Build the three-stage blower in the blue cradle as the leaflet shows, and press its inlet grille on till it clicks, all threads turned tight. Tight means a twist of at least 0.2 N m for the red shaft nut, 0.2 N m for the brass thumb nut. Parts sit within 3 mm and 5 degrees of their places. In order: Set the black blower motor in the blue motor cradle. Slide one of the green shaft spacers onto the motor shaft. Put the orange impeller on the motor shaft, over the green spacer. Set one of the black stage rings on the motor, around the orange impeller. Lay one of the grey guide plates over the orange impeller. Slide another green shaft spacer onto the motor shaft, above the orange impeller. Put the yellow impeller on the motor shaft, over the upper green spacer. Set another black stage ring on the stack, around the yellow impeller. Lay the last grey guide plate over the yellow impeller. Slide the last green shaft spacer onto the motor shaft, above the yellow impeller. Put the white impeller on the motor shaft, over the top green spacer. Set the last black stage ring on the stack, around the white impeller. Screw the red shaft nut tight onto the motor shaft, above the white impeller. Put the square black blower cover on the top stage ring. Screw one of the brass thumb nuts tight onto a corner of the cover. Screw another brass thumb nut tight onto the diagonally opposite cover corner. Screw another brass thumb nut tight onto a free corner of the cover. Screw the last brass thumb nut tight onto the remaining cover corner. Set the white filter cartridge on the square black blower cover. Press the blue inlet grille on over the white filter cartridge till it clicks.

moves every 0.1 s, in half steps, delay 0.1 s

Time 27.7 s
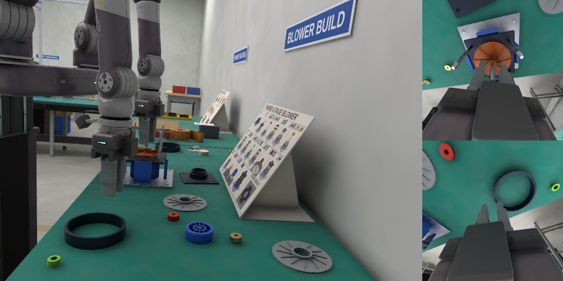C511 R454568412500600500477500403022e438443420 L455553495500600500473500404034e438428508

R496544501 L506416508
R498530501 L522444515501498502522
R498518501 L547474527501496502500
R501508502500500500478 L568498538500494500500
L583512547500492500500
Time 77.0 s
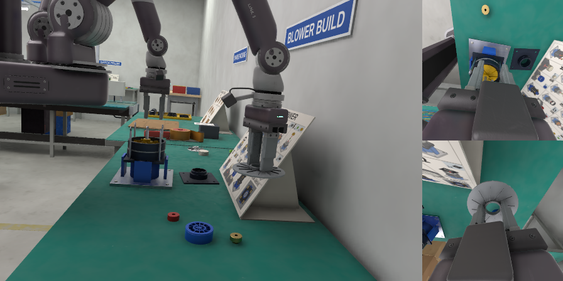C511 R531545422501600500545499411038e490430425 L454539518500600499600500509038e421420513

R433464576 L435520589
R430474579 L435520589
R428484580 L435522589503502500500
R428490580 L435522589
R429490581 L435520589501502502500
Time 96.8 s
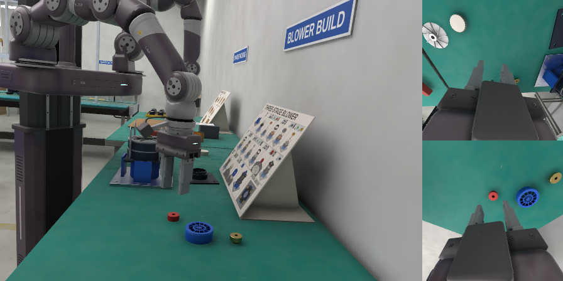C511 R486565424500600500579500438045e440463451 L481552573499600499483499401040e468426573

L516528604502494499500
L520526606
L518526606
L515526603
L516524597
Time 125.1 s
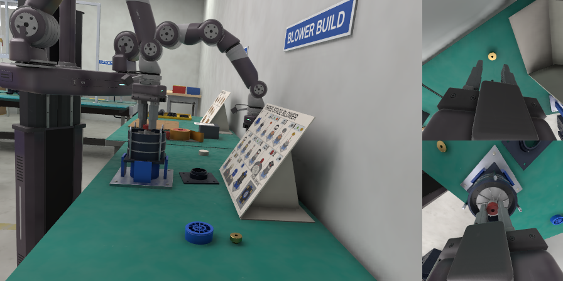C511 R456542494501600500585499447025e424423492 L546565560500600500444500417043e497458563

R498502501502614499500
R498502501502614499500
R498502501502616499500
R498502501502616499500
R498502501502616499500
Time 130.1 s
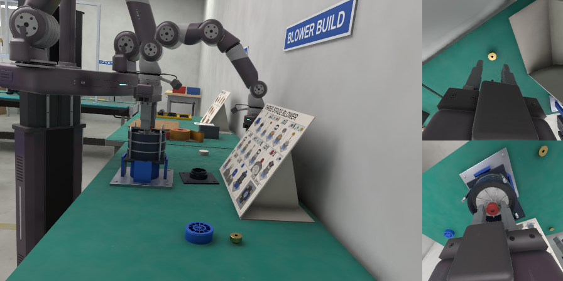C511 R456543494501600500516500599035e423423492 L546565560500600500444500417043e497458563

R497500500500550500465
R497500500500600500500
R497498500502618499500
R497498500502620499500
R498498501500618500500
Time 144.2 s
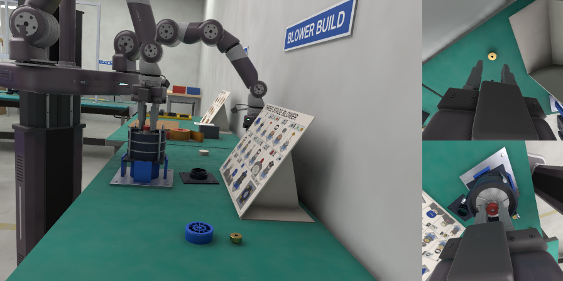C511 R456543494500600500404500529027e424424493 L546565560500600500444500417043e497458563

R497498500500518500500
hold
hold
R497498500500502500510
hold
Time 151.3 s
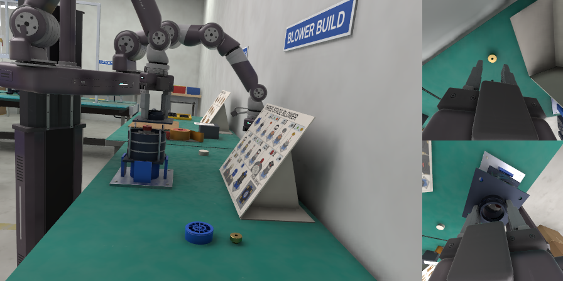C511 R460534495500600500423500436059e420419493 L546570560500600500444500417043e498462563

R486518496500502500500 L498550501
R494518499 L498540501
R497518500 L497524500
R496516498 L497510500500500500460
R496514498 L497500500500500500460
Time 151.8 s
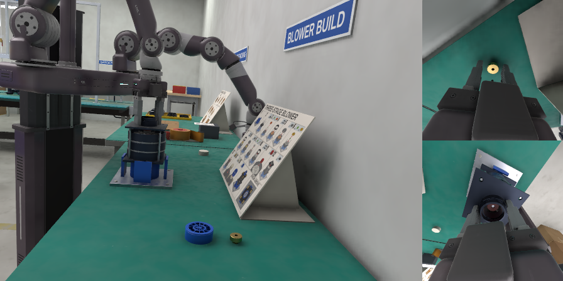C511 R456540494500600500422500437059e422421492 L546582560499600500444500417043e499473563

R497514500 L497498500500500497460
L497498500500500497490
L499498498500500500490
L497498500500500500490
L497498500500500500500
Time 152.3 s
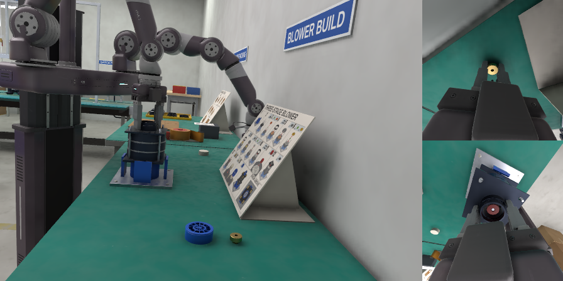C511 R456543494500600500422500437059e424423492 L546583560500600500444500417024e499474563

hold
hold
R497498500500500500511
hold
hold
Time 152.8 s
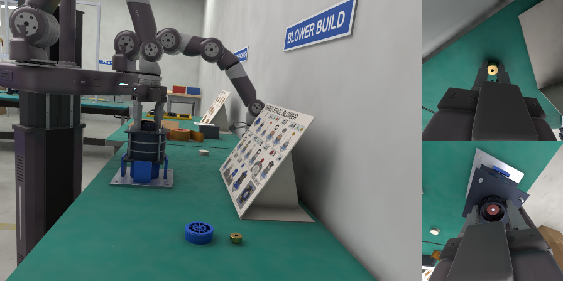C511 R456543494500600500422500437069e424423492 L546583560500600500444500417024e499474563

hold
R497496500 L497494500
R497474500 L496472498
R496450495500500500473 L495444497500498500500
R492444481500498500500 L485416491500492500500
R490456462500496500500 L479398486500488500500
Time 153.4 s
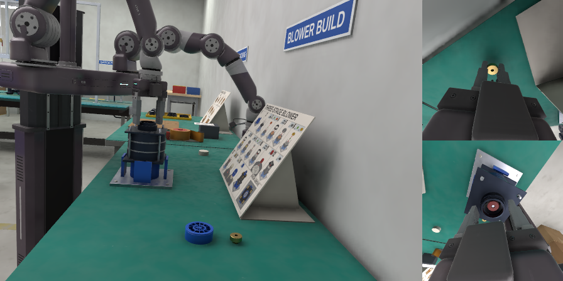C511 R456537494500600500422500437053e420420492 L546578560500600500445500417024e499468563

R485480433500494500500 L474392483501484502500
R482502410500492500500 L467394478500478503500
R478518398500490500500 L454408468500468503500
R477528393498488501500 L438420457500458503500
R477532393497488500500 L423440448498448501500
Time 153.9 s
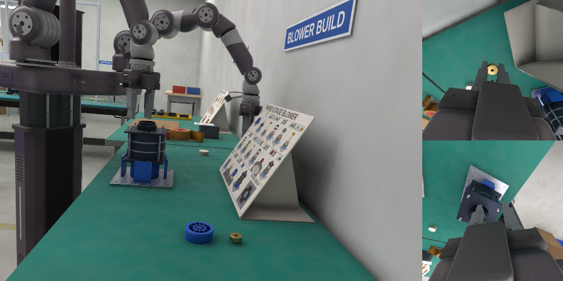C511 R452534475500600501427501432043e416417481 L539551555501600500461501408024e491442560

R478534395497490500500 L416460442498440501500
R478534395497490500500 L410474438500436503500
R480534394497490500500 L408478438500436503500
R480534394497490500500 L408480438498436501500
R478534395497488500500 L408480438498436501500
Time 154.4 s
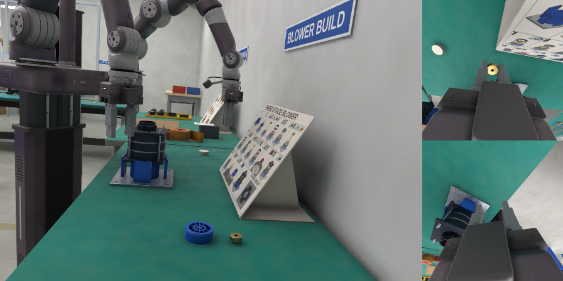C511 R447543447500600501434501425043e418424463 L517541539501600501515501401024e477426551

R478534395497488500500 L408480438498436501500
R479534396497490500500 L409480437498436501500
R479534396497490500500 L409480437498436501500
R478536395498490501500 L408482438497436502500
R480534394497490500500 L409482440497436502500
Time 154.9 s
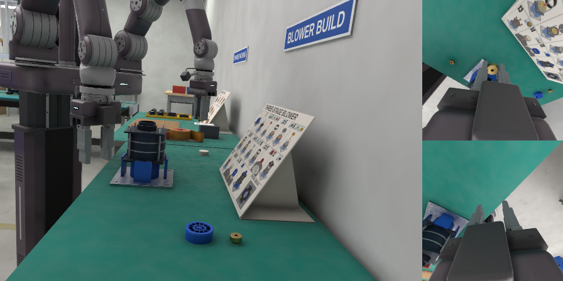C511 R441552418500600501442501419043e416435444 L493536522501600501568500427024e462418541

R481534395497488500500 L416482442500438503500
R481534398497488500500 L430484453500450503500
R481532402497490500500 L450490468497466502500
R485526420496492501500 L473494485498480501500
R488518443 L490498497
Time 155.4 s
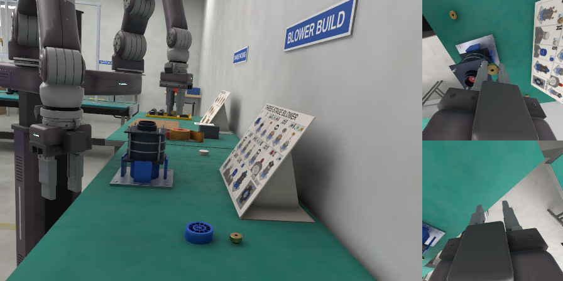C511 R435562390500600502450502413043e411451428 L473532509501600501595500467024e450414535

R495508471497498500500
hold
hold
L500498503
hold
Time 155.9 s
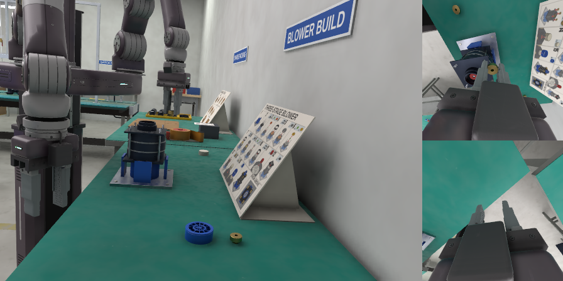C511 R434564382500600501452501412043e410456424 L472532508500600501596500470024e449414535

hold
hold
R501498504 L501500504
hold
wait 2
B500498502
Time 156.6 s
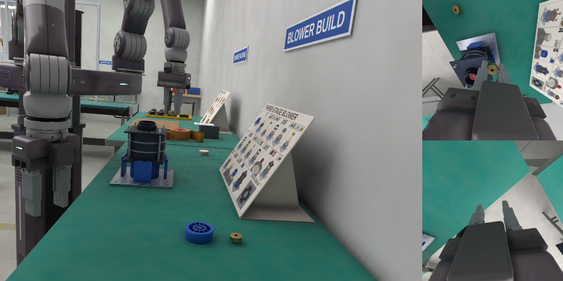C511 R434564383500600500452500412043e410456424 L472532508500600501596500470024e449414535

B499494509
B499488520
B498481530
B498474539
R499500498 B498467548
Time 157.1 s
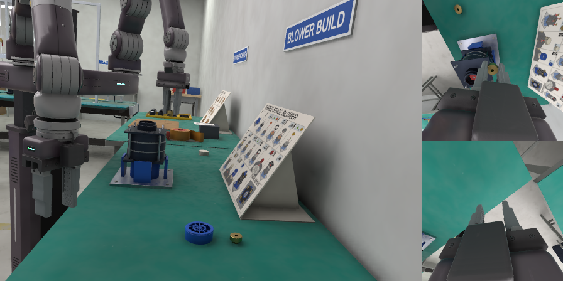C511 R440564382500600500457500410043e413456422 L471532510500600501597500476024e446414534

L497498500 B497462557
B497458564
B498455569
L500498503 B498451575
B497449578
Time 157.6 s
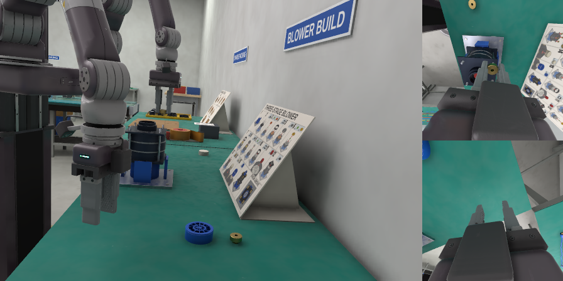C511 R461564380500600500478500402043e427457413 L464532511500600501600500497024e435414530

B497448579
B498447580
B498447580
B498449577
B497451574
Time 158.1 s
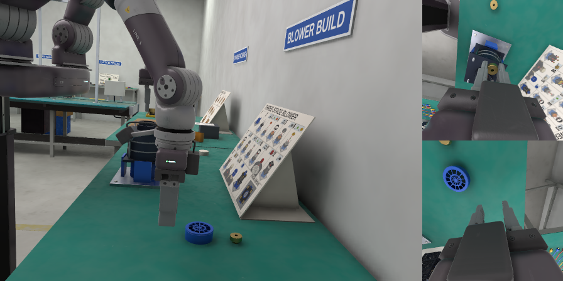C511 R491565385500600500507500400043e448457407 L455532511500600501596500527024e421414521

B497456567
B498460562
B498464555
B498469547
B498475537
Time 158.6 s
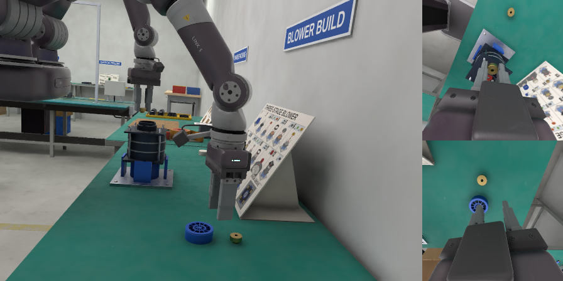C511 R513564396500600500532500405043e466457407 L447532509499600501587500550024e412414511

B498482528
B499489517
B499495507
hold
hold
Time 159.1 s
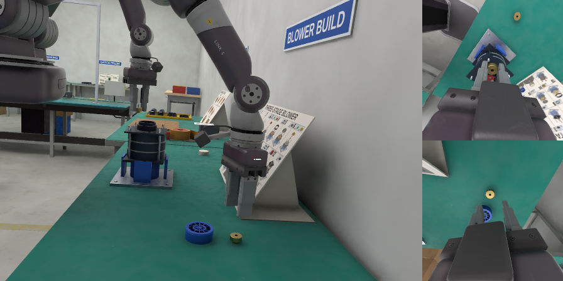C511 R521565401500600500540500408043e473456408 L445532508499600501582500558024e410414506

hold
hold
R498498501500480500500 L500500510500482500500
R500498503500460500500 L502504522500462500500
R499496506500442500500 L504508530499444498500
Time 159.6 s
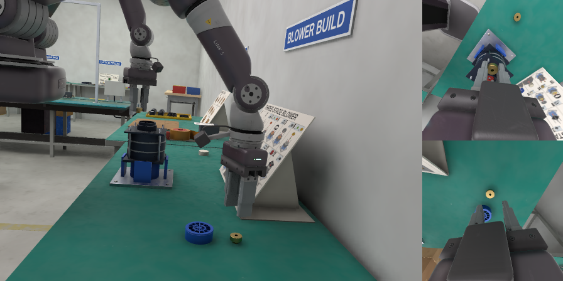C511 R521565401500600500546500411043e473457408 L445532509499600501579500562024e410414507

R501496507500426500500 L504508535500434497500
R501496507500420500500 L504506530502442499500
R499498506500418500500 L503504523500458500500
R501498504500418500500 L501502512500478500500
R501498504500418500500
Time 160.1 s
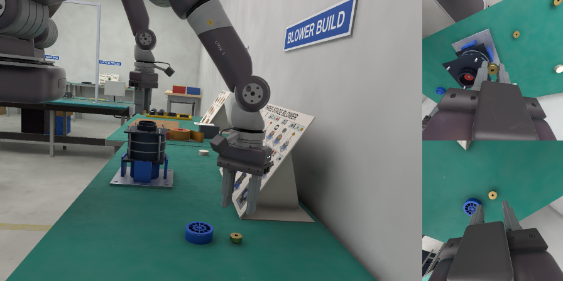C511 R521564402500600500591500458043e473457409 L446534516499600500539500592024e412416511

R501496504500418500500
R501496507500420500500
R501496507502418499500
R502498506502418499500
R501498504500420500500
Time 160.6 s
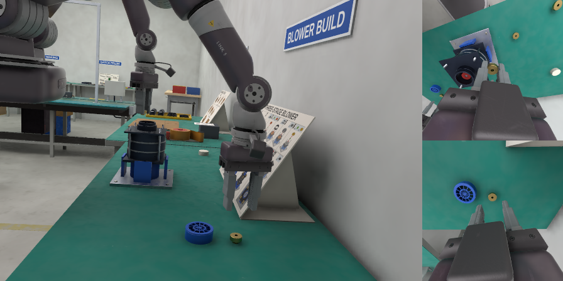C511 R522564404500600500594500534043e473457409 L446535517500600500536500593024e412416511

R499498506500424500500
R499496506500438500500
R498496504500456500500
R498498501500476500500
R498498501
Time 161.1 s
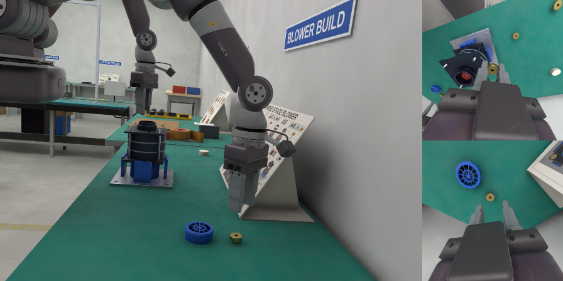C511 R523564405500600500556500583043e474458410 L446535517500600500536500593024e412416511

hold
hold
L492500486
L488502469
L486504457
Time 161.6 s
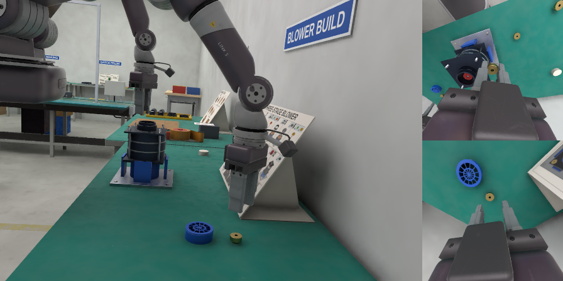C511 R523564405500600500554500584043e474458410 L446535514499600500536500593024e412416511

L486508453
L487510464499500498500
L491510479
L494506492
hold
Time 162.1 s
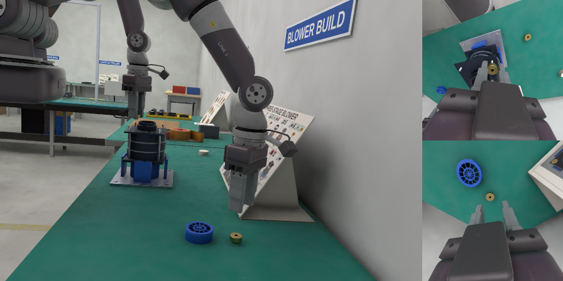C511 R523564405500600500554500584043e474458410 L443537505500600500536500593024e412417505

hold
hold
L498500501
L498504501
L498508501
L498508501
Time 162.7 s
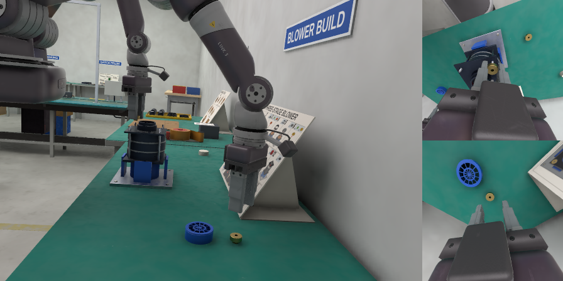C511 R523564405500600500554500584043e474458410 L443538505500600500536500593024e413417505

L498508501
L497510502
L496510501
L498510501
L498510501
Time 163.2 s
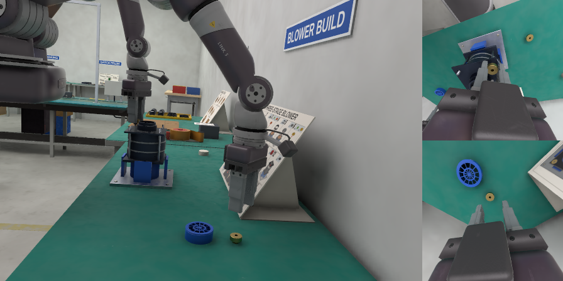C511 R523564405500600500554500584043e474458410 L443541505500600500536500593024e415419505

L498510501
L498498501
hold
hold
hold
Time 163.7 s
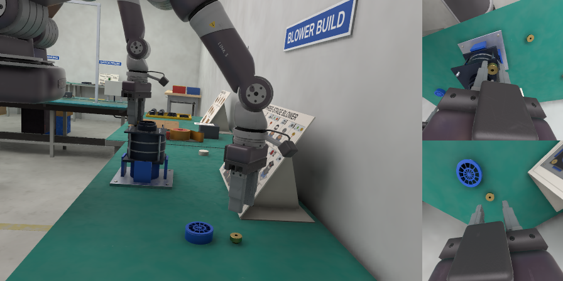C511 R523564405500600500554500584043e474458410 L443542505500600500536500593023e416420505

hold
hold
L498500501500548500500
L498500501502596499500
L498500501502614499500
L498500501500616500500
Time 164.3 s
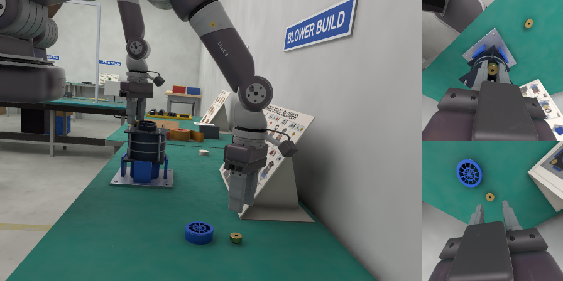C511 R523564405500600500554500584043e474458410 L443542505500600500574500567023e416420505

L498500501500616500500
L498500501502614499500
L498500501502616499500
L498500501500616500500
L498500501500618500500
